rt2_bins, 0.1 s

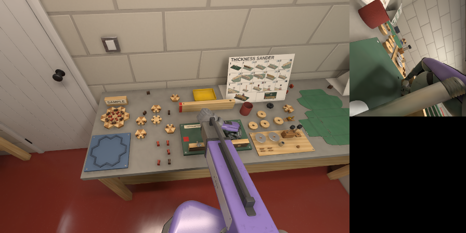R 563 22 47, -25 -54 -80, 38 -82 44, 0, tips 15 34 122, 16 63 122, 7 33 75, -8 29 68, -17 31 60. Base. Camera 26 196 829, 57 20 -80, 33 -94 0

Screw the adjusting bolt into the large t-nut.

0 128 127 128 157 145 128 255 128 128 128 128 128 128 128 128 128 128 128 128 128 128 128 128 128 128
